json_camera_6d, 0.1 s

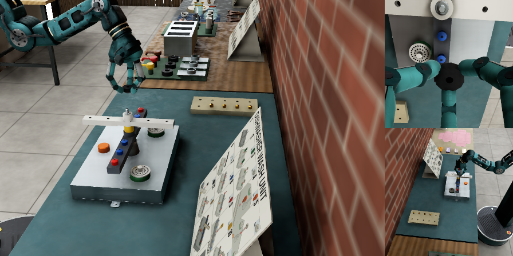R -192 -122 1179, -2 86 51, -84 -29 46, 26, tips 0 -20 152, 19 11 151, -20 11 152. Base. Camera 1504, 0 -87 -49
{"arm": {"position": [-0.192, -0.122, 1.179], "rotation": [-0.543, 0.418, -0.729, -0.840, -0.294, 0.457], "gripper": 0.026, "thumb": [0.000, -0.020, 0.152], "index": [0.019, 0.011, 0.151], "middle": [-0.020, 0.011, 0.152]}, "base": [0.000, 0.000, 0.000]}

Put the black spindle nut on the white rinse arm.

{"arm": {"position": [-0.189, -0.106, 1.136], "rotation": [-0.528, 0.419, -0.739, -0.849, -0.264, 0.457], "gripper": 0.011, "thumb": [0.000, -0.004, 0.144], "index": [0.002, 0.001, 0.142], "middle": [0.001, 0.000, 0.141]}, "base": [0.000, 0.000, 0.000]}
